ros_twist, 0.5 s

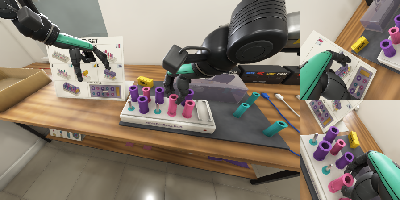R 482 -2 137, 1 3 -100, 82 57 3, 22, tips 14 26 124, 24 64 126, 6 63 125, -10 43 56, -22 42 51. L 537 303 187, 2 0 -100, -86 50 -1, 96, tips 15 9 124, 24 -103 125, 6 -102 125, -10 -40 66, -21 -39 60. Base. Camera 230 18 358, 71 17 -69, 18 -98 -6

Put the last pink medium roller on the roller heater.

right_twist: {linear: {x: 0.000, y: 0.000, z: -0.031}, angular: {x: 0.00, y: 0.00, z: 0.00}}
right_gripper: {position: 0.008}
right_thumb: {thumb_x: 0.000, thumb_y: 0.000, thumb_z: 0.000}
right_index: {index_x: 0.000, index_y: 0.000, index_z: 0.000}
right_middle: {middle_x: 0.000, middle_y: 0.000, middle_z: 0.000}
right_ring: {ring_x: 0.000, ring_y: 0.000, ring_z: 0.000}
right_little: {little_x: 0.000, little_y: 0.000, little_z: 0.000}
left_twist: {linear: {x: 0.000, y: 0.000, z: 0.000}, angular: {x: 0.00, y: 0.00, z: 0.00}}
left_gripper: {position: 0.096}
left_thumb: {thumb_x: 0.000, thumb_y: 0.000, thumb_z: 0.000}
left_index: {index_x: 0.000, index_y: 0.000, index_z: 0.000}
left_middle: {middle_x: 0.000, middle_y: 0.000, middle_z: 0.000}
left_ring: {ring_x: 0.000, ring_y: 0.000, ring_z: 0.000}
left_little: {little_x: 0.000, little_y: 0.000, little_z: 0.000}
cmd_vel: {linear: {x: 0.000, y: 0.000}, angular: {z: 0.000}}
